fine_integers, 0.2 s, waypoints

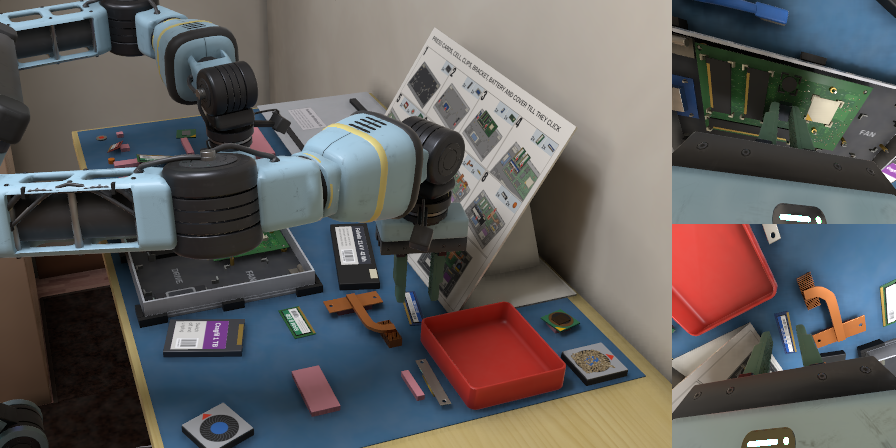R 670 -274 43, 0 1 -100, -98 21 1, 34. L 495 26 33, 1 1 -100, 1 -100 -1, 15. Base. Camera 223 -1200 734, 29 82 -50, 94 -33 1
66951,-27359,4312,-19662,24454,157,3420,49526,2561,3332,-31349,-107,-221,1534,0,0,0

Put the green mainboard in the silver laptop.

66941,-27364,4342,-19662,24454,156,3420,49517,2561,2976,-31346,-110,-230,0,17,0,0
